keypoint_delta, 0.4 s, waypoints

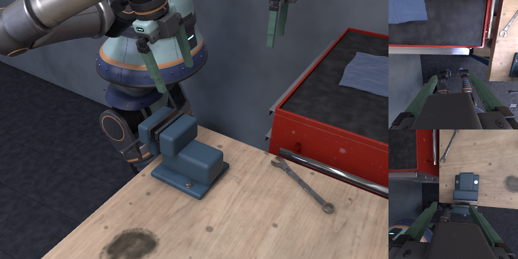R -41 360 674, 25 96 10, -59 24 -77, 80. L 219 391 939, 0 100 0, -47 0 -88, 80. Camera 597, 0 60 80, 100 0 0

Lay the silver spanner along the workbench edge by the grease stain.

R582536461529478502525501515 L500500500500501500500501500
